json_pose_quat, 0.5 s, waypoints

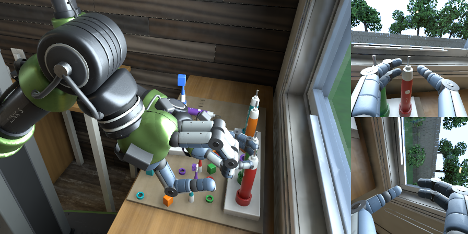R 501 -299 341, 89 -15 -42, 43 -3 90, 29, tips 0 -24 129, 12 23 131, -12 23 131. L 593 -99 188, 94 -35 0, -35 -94 -2, 31, tips 0 24 145, 12 -24 147, -12 -24 146. Base. Camera 446 -545 623, -4 80 -60, 100 5 1
{"right": {"position": [0.501, -0.299, 0.341], "rotation": [0.417, 0.634, 0.558, 0.337], "gripper": 0.029, "thumb": [0.000, -0.024, 0.129], "index": [0.012, 0.023, 0.131], "middle": [-0.012, 0.023, 0.131]}, "left": {"position": [0.593, -0.099, 0.188], "rotation": [0.118, 0.696, -0.131, 0.696], "gripper": 0.031, "thumb": [0.000, 0.024, 0.145], "index": [0.012, -0.024, 0.147], "middle": [-0.012, -0.024, 0.146]}, "base": [0.000, 0.000, 0.000]}

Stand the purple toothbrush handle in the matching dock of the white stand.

{"right": {"gripper": 0.030, "thumb": [0.000, -0.024, 0.130]}, "left": {"position": [0.535, -0.136, 0.337], "rotation": [0.012, 0.559, -0.335, 0.758], "gripper": 0.032, "index": [0.012, -0.023, 0.147], "middle": [-0.012, -0.024, 0.147]}}
